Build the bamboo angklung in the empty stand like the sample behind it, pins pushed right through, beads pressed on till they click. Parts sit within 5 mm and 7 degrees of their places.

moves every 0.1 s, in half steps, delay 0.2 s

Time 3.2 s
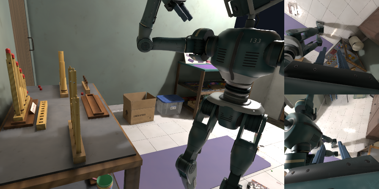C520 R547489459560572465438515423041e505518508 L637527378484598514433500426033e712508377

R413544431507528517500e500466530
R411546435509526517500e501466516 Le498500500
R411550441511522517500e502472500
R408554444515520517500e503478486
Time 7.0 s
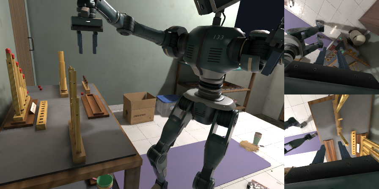C520 R445528433500600500409500458041e477498497 L598526390485598514432500427033e673507389

B518461498
B518461499
B517461499
B516462498
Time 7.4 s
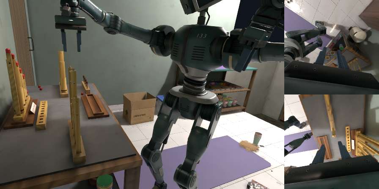C520 R427528440500600500409500458041e459498503 L580526396485598514432500427033e655507395

B516464498
B515466498
B514467499
B514469499
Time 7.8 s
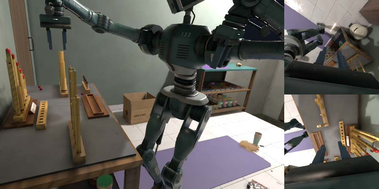C520 R410528447500600500409500458041e442498510 L563526402485598514431500427033e638507400

B513472499
B511475499
B510477499
B509480499
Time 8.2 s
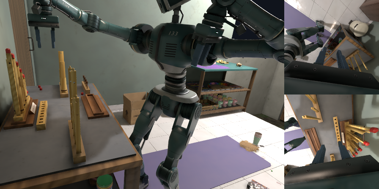C520 R396528452500600500409500459041e429498515 L549526407485598515431500428033e624507405

B507483499
B505487500
B504491500
B503494500
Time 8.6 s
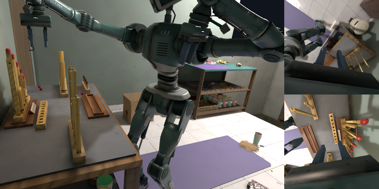C520 R387528456500600500409500459041e420498519 L539526410485598515431500428033e615507408

hold
hold
hold
hold
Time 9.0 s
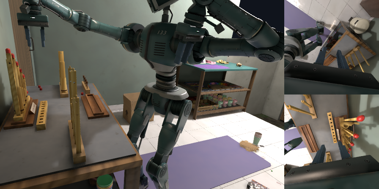C520 R384528457500600500409500459041e417498520 L536526411485598515431500428033e612507409

hold
hold
hold
R502522502
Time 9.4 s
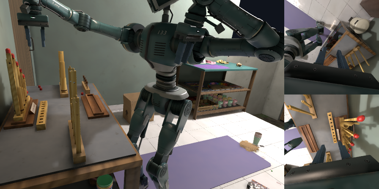C520 R384528457500600500409500459041e417498520 L537526411485598515431500428033e612507409

R506548504
R508576506
R510592507
R512602507
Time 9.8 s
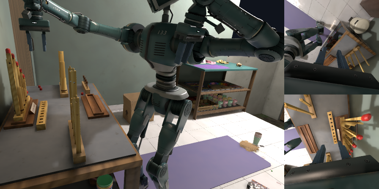C520 R385534457500600500409500459041e415501522 L537526411485598515431500428033e612507409

R514604505
R516604503
R518606503
R514606501
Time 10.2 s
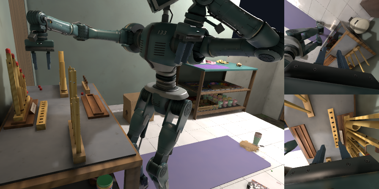C520 R388556458500600500409500459041e412512528 L537526411485598515431500428033e612507409

R508604496
R496604492
R485604489
R477596485
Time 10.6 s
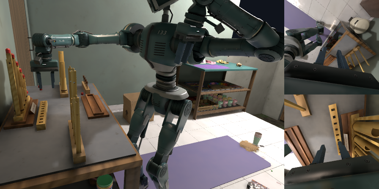C520 R390579458500600500409500458041e411522530 L537526411485598515431500428033e612507409

R473586485500502500500
R481566489
R490546495
R496522498
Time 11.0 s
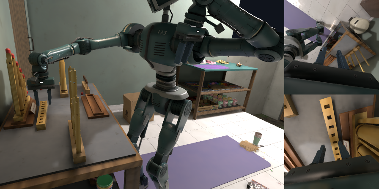C520 R385599455500600501409500459041e415531524 L537526411485598515431500428033e612507409

hold
hold
hold
R494514504 L489500477498500498500
